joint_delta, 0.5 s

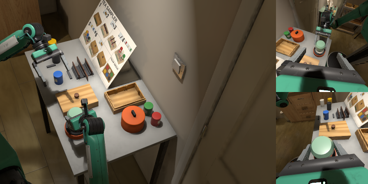R joints 33 21 -40 118 -117 73 -20, 500 42 127, 14 79 -59, 99 -17 0, 77. L joints 43 45 -21 112 -70 89 -41, 509 184 272, -8 -82 -57, -100 10 0, 110. Torso joints 628. Camera 2 -720 1418, 48 41 -78, 72 -69 9

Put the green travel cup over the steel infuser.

R474508491488492472472490
